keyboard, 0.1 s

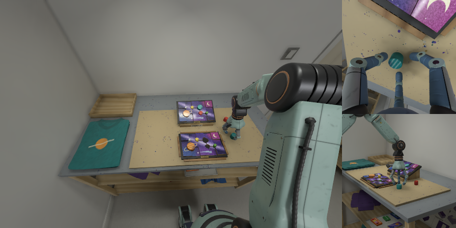R 398 626 404, 18 98 -11, 0 11 99, 56, tips 0 -36 146, 31 17 147, -31 18 147. Base. Camera 678, 0 74 68, 100 0 0

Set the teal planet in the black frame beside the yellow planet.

> d1 r4 s2 i1 q1 j3 x5 thumb 0 3 1 index -4 -3 -1 middle 4 -3 -1
